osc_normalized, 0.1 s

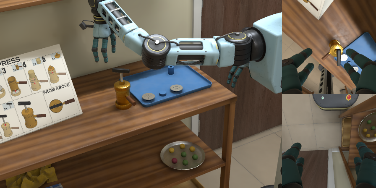R 406 -63 -25, 0 0 -100, 0 100 0, 112, tips 19 -66 131, 19 66 131, -19 66 131, -19 -66 131. L 424 592 257, 1 0 -100, 77 -64 1, 70, tips 19 43 131, 19 -43 131, -19 -42 131, -19 43 131. Base. Camera -991 1034 948, 79 -33 -51, -41 -91 -5

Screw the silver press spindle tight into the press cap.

[0.000, 0.000, 0.000, 0.000, 0.000, 0.000, -1.00, 0.000, 0.000, 0.000, 0.000, 0.000, 0.000, 0.000, 0.000, 0.000, 0.000, 0.000, 0.000, 0.000, 0.000, 0.000, 0.000, 0.000, 0.000, -0.25, 0.000, 0.000, 0.000, 0.000, 0.000, 0.000, 0.000, 0.000, 0.000, 0.000, 0.000, 0.000, 0.000, 0.000, 0.000]
